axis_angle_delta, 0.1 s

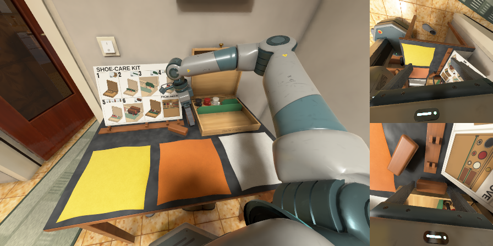R 598 -293 41, -7 -25 -97, 96 -29 0, 110. L 566 337 282, 1 -50 -87, 100 1 0, 128. Head -26 41. Camera 131 -36 459, 67 -33 -66, -43 -90 0

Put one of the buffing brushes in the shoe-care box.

right position: 0.0 0.0 -0.1; gripper: 8.6
left position: 0.0 0.0 0.0
